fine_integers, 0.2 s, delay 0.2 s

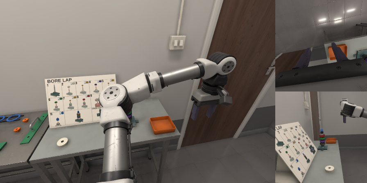R 570 -366 216, 0 1 -100, 0 100 1, 63. Base. Camera 259 -19 552, 85 -19 -50, -22 -98 0
57048,-36607,21638,-36,-31389,-84,6265,0,0,0

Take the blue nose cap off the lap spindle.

64055,-29347,21828,-36,-31396,-127,6224,-4,-7,0
